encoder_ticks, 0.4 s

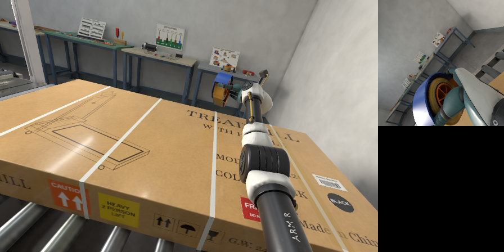R joints 97 51 32 47 -39 60, 683 -755 197, 97 24 -5, 23 -96 -14, 96, tips 17 -21 118, 21 111 119, 4 114 120, -13 119 114, -28 112 97. Torso joints 130. Base. Head -42 16. Camera 209 -69 383, 60 -64 -47, -64 -74 19
3150,2624,2407,2585,1599,2727,96,17,-21,118,21,111,119,4,114,120,-13,119,114,-28,112,97,130,0,0,2048,1569,2230

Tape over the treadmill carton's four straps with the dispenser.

3106,2652,2386,2751,1604,2600,96,17,1,124,20,94,123,6,103,121,-12,110,117,-28,112,97,130,0,0,2048,1568,2230
